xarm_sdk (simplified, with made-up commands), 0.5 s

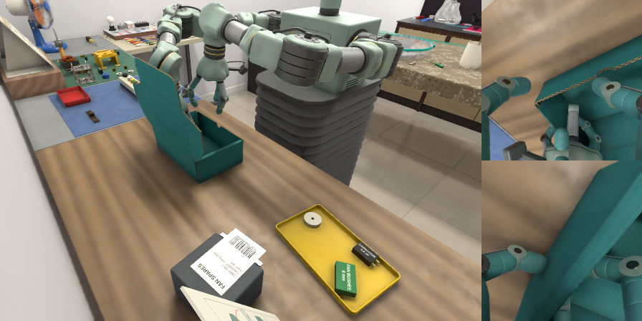R 552 -120 21, 0 0 -100, -5 100 0, 18, tips 0 -25 130, 9 7 129, -11 7 129. L 440 -79 125, 6 -13 -99, -4 99 -13, 74, tips 0 45 147, 39 -23 147, -39 -23 147. Base. Camera 874 622 512, -50 -63 -60, -79 62 1
right.set_servo_cartesian([551.6, -120.1, 21.0, -180.0, 0.1, -177.0])
right.set_gripper_position(106)
right.move_thumb(0.0, -25.2, 129.8)
right.move_index(9.5, 7.2, 128.8)
right.move_middle(-11.2, 7.3, 129.2)
left.set_servo_cartesian([440.2, -78.9, 124.8, -172.5, 3.1, -177.3])
left.set_gripper_position(444)
left.move_thumb(0.0, 44.7, 146.5)
left.move_index(39.2, -22.9, 146.7)
left.move_middle(-39.1, -22.7, 146.9)
base.move(0.0, 0.0, 0.0)

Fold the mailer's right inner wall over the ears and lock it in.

right.set_servo_cartesian([551.9, -120.7, 19.2, -180.2, 0.0, -177.0])
right.set_gripper_position(96)
right.move_thumb(0.0, -25.1, 130.4)
right.move_index(10.5, 6.2, 128.8)
right.move_middle(-11.0, 6.6, 129.0)
left.set_servo_cartesian([437.1, -116.8, 97.6, -170.1, 3.7, -177.2])
left.set_gripper_position(443)
left.move_thumb(0.0, 44.1, 146.4)
left.move_index(39.5, -23.0, 147.0)
left.move_middle(-39.2, -22.7, 146.9)
